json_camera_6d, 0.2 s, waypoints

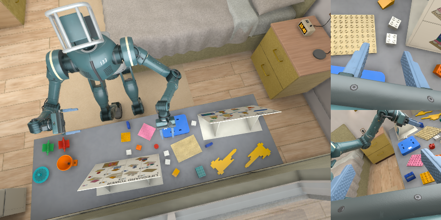R -487 57 1012, 97 -15 16, 17 98 -6, 110. L 14 160 1120, 13 87 47, -99 17 -3, 54. Base. Camera 1256, -2 -36 -93
{"right": {"position": [-0.487, 0.057, 1.012], "rotation": [0.149, -0.089, -0.985, 0.165, 0.984, -0.064], "gripper": 0.110}, "left": {"position": [0.014, 0.160, 1.120], "rotation": [0.109, 0.462, -0.880, -0.985, 0.168, -0.034], "gripper": 0.054}, "base": [0.000, 0.000, 0.000]}

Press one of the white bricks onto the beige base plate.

{"right": {"position": [-0.487, 0.057, 1.011], "rotation": [0.148, -0.089, -0.985, 0.166, 0.984, -0.064], "gripper": 0.110}, "left": {"position": [0.008, 0.205, 1.145], "rotation": [0.159, 0.424, -0.892, -0.971, 0.230, -0.064], "gripper": 0.054}, "base": [0.000, 0.000, 0.000]}
